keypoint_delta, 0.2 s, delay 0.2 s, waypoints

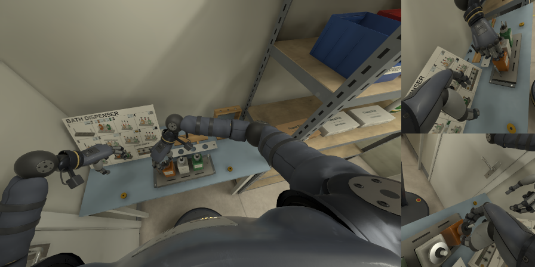R -164 594 247, 1 100 0, -73 1 -68, 26, tips 14 25 124, 24 67 126, 6 66 125, -10 40 66, -21 39 59. L -351 522 214, 0 100 0, -52 0 -85, 62, tips 15 -8 125, 24 -85 125, 6 -85 125, -10 -40 66, -21 -39 60. Base. Camera 738, 0 82 57, 100 0 0

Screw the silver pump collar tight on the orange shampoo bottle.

R501501500494500466504500533t503517496i499490498m500492497r500500495l501500496 L500500500499500495502499504t500500500i500499500m500500500r500500499l500500499 B500500500
